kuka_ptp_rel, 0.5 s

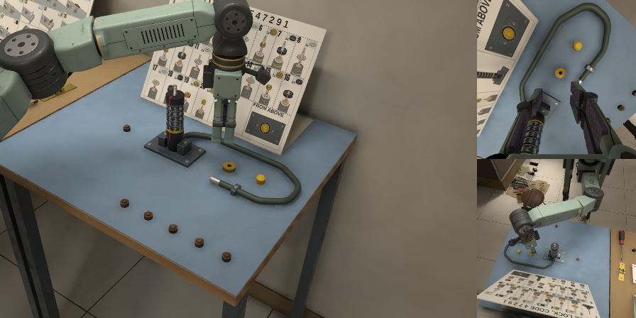R joints -12 109 86 61 75 103 5, 812 -211 105, 0 1 -100, -83 -56 0, 50. Torso joints 577. Base. Camera 80 -643 679, 70 37 -61, 52 -85 8

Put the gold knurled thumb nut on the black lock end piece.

PTP_REL {A1 1.52, A2 -3.11, A3 3.55, A4 1.73, A5 1.16, A6 -4.83, A7 -21.50}
